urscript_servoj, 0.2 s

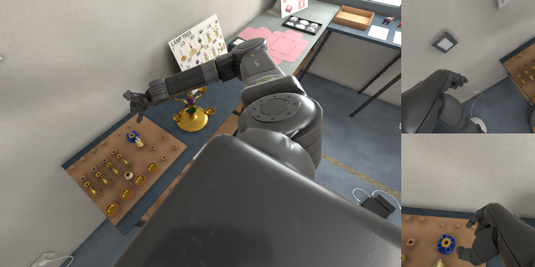R joints 61 61 -87 99 34 -34 94, 523 -264 143, 15 45 -88, 95 -32 0, 26, tips 15 18 124, 16 75 126, 6 43 74, -10 40 66, -22 39 60. L joints 101 44 -58 94 83 -115 46, 446 242 541, -26 0 -97, -97 0 26, 96, tips 15 12 123, 21 -106 124, 4 -106 125, -13 -107 122, -28 -104 102. Torso joints 383. Base. Head -55 57. Camera 33 -58 701, 31 -45 -84, -82 -58 0
servoj([1.0629, 1.0673, -1.5271, 1.7354, 0.5998, -0.5905, 1.6482]) # right
rq_move(187) # right
set_thumb([0.015, 0.018, 0.124]) # right
set_index([0.016, 0.075, 0.126]) # right
set_middle([0.006, 0.043, 0.074]) # right
set_ring([-0.010, 0.040, 0.066]) # right
set_little([-0.022, 0.039, 0.060]) # right
servoj([1.7686, 0.7746, -1.0037, 1.6358, 1.4547, -2.0100, 0.7977]) # left
rq_move(0) # left
set_thumb([0.015, 0.012, 0.123]) # left
set_index([0.021, -0.106, 0.124]) # left
set_middle([0.004, -0.106, 0.125]) # left
set_ring([-0.013, -0.107, 0.122]) # left
set_little([-0.028, -0.104, 0.102]) # left
set_torso([0.383])
set_base([0.000, 0.000, 0.0000])
set_head([-0.9579, 0.9944])

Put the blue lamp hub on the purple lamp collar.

servoj([0.9606, 0.9625, -1.4872, 1.6450, 0.4390, -0.6127, 1.7839]) # right
set_index([0.015, 0.074, 0.125]) # right
set_middle([0.006, 0.044, 0.074]) # right
set_little([-0.021, 0.040, 0.060]) # right
servoj([1.7690, 0.7754, -1.0029, 1.6373, 1.4562, -2.0109, 0.7990]) # left
set_base([0.000, 0.000, -0.0005])
